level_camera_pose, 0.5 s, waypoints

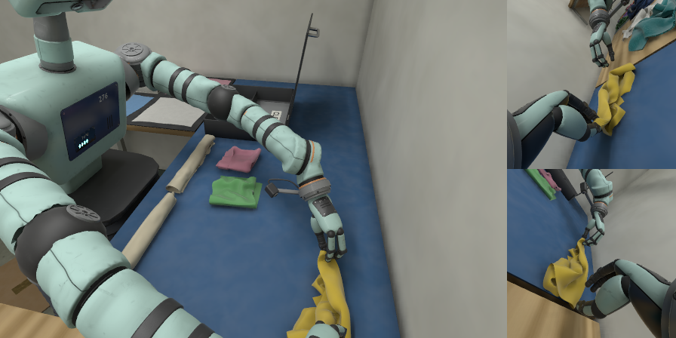R 102 469 185, 28 95 13, 52 -26 81, 26, tips 13 20 105, 18 58 106, 3 59 105. L 147 480 382, 12 96 -24, -41 27 87, 0, tips 13 -34 104, 18 -46 105, 3 -44 104. Base. Camera 527, 0 58 81, 100 0 0
R525617296528595513552474581026t500500500i500500500m500500500 L537620345512596476459527587000t500500500i500500500m500500500 B500500500

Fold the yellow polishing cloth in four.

Rm500501500 L538615354512597478454525585000t501489496i499509496m500501500
